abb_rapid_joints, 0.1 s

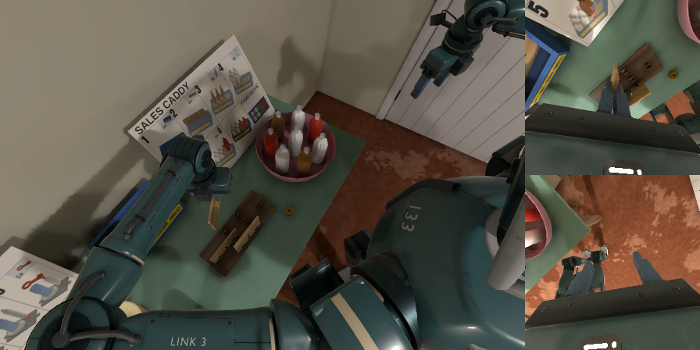R joints 119 76 -106 120 -78 96 -136, 367 -333 231, 1 0 -100, 0 -100 0, 70. L joints 112 62 -117 114 97 -79 15, 413 288 150, 0 0 -100, -55 -84 0, 4. Torso joints 404. Base. Camera 121 276 762, 41 -18 -89, -49 -87 -5
T_ROB_R: MoveAbsJ [118.6,75.8,-106.1,119.7,-78.5,96.2,-136.5], vmax, fine, tool0;
T_ROB_R: g_MoveTo 70.0;
T_ROB_L: MoveAbsJ [112.2,62.4,-117.2,113.7,96.5,-79.2,15.1], vmax, fine, tool0;
T_ROB_L: g_MoveTo 4.1;
Set_torso [404.4];
Set_base [0.0,0.0,0.0];

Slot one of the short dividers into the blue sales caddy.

T_ROB_R: MoveAbsJ [118.4,75.8,-106.3,119.8,-78.7,96.0,-136.4], vmax, fine, tool0;
T_ROB_L: MoveAbsJ [113.0,64.9,-118.8,107.6,97.0,-79.6,16.2], vmax, fine, tool0;
T_ROB_L: g_MoveTo 0.0;
Set_torso [406.2];
